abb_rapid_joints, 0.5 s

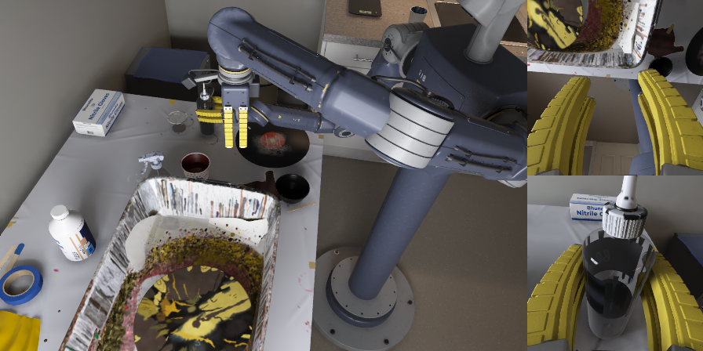R joints 1 18 13 101 142 41 33, 612 -569 116, 82 -54 -17, -55 -84 0, 60. L joints 119 11 -104 76 -96 110 -168, 618 7 503, 0 0 -100, -24 -97 0, 54. Camera 774 647 1105, -22 -62 -75, -96 29 4
T_ROB_R: MoveAbsJ [1.4,17.6,12.7,101.0,142.3,40.9,32.7], vmax, fine, tool0;
T_ROB_R: g_MoveTo 60.1;
T_ROB_L: MoveAbsJ [119.5,11.3,-104.1,76.0,-95.7,109.8,-168.4], vmax, fine, tool0;
T_ROB_L: g_MoveTo 54.3;

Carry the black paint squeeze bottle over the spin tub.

T_ROB_R: MoveAbsJ [1.7,19.6,11.9,104.1,143.5,45.5,30.4], vmax, fine, tool0;
T_ROB_R: g_MoveTo 51.6;
T_ROB_L: MoveAbsJ [119.5,11.0,-104.1,75.7,-95.6,109.9,-168.0], vmax, fine, tool0;
T_ROB_L: g_MoveTo 53.7;
